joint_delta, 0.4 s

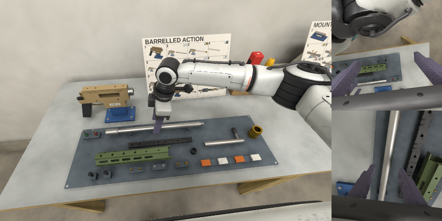R joints 78 18 -91 87 83 -75 -22, 470 0 861, 0 19 -98, -100 0 0, 56. L joints 22 125 37 132 -23 102 -125, 166 256 1210, 0 0 -100, 0 100 0, 128. Torso joints 382. Base. Head -6 51. Camera 146 -8 1345, 63 -7 -78, -10 -99 0

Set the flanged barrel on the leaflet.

R469485487473474527493500
